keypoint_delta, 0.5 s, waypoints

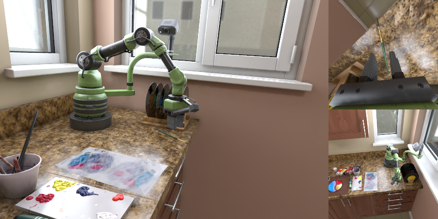R 60 274 794, 0 100 0, -71 0 -71, 29. Camera 332, 2 26 97, 100 -6 0

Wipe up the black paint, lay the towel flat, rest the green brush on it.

R500544500497499497502499503
